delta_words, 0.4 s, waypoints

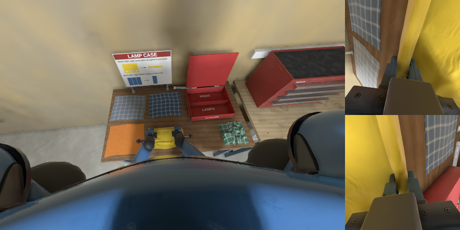R 34 888 332, -7 73 68, -7 -68 73, 24. L -165 888 314, -6 73 68, 8 69 -72, 24. Base. Head -6 63. Camera 920, 0 89 46, 100 0 0

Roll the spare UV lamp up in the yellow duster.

R left 1 down 4 away 4 tipaway 2 close 5 L down 3 away 4 tipaway 2 close 4 B500500500
